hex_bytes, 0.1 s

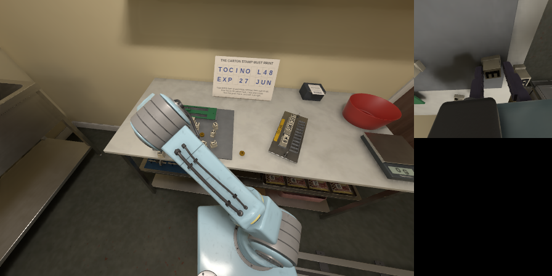R -187 609 475, 0 100 0, 0 0 -100, 33. Base. Camera 1451, 0 78 63, 100 0 0

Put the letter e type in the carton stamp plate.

7FE80A81D8008008008B9800800800
